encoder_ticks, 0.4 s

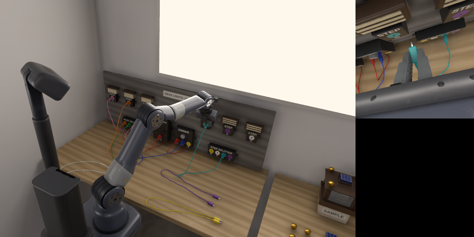R joints 21 43 45 10 66 -23, 691 -202 275, 48 -1 -88, -1 -100 0, 12. Torso joints 425. Base. Camera -566 -613 1037, 79 38 -49, 45 -89 4
2287,2532,2560,2167,2796,1791,12,425,0,0,2048

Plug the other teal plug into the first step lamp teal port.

2258,2533,2606,2157,2746,1815,0,425,0,0,2048
